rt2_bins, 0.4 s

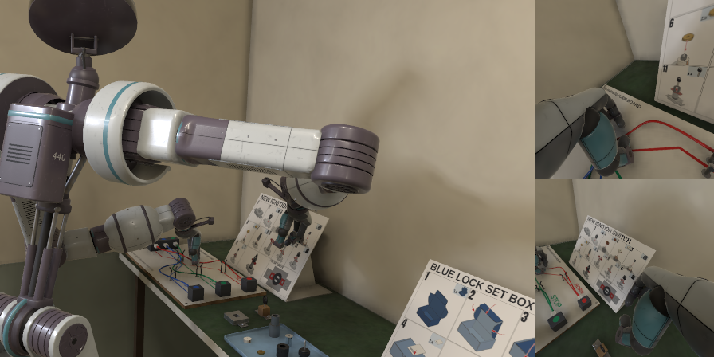R 482 -390 1006, -3 32 -95, 99 -13 -8, 9, tips 24 37 133, 26 79 135, 9 54 93. L 689 40 815, 9 -12 -99, -87 -50 -1, 8, tips 24 -38 133, 27 -78 135, 9 -55 91. Base. Camera -975 -980 1481, 90 41 -17, 42 -91 6

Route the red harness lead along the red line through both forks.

0 128 128 128 128 128 128 235 128 128 128 128 128 128 128 128 128 128 128 130 128 128 128 235 128 128 128 128 128 128 128 128 128 128 128 128
